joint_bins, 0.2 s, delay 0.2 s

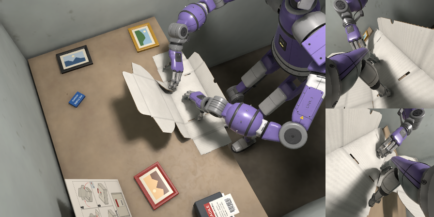R joints 35 41 -26 102 69 -53 -78, 486 -162 831, 50 2 -87, 3 100 5, 96, tips 15 -12 123, 21 106 124, 4 106 125, -12 106 122. L joints 66 38 -71 99 70 -45 -48, 448 26 816, 26 -4 -96, 5 100 -3, 96, tips 16 10 122, 21 -98 126, 4 -106 125, -13 -107 122. Torso joints 465. Base. Camera 835 549 2092, -18 -41 -90, -91 41 0

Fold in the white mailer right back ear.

117 142 137 137 140 130 124 255 128 128 128 128 128 128 128 128 128 128 128 128 128 128 128 127 129 128 127 218 128 128 128 128 129 129 128 128 128 128 128 128 128 128 128 128
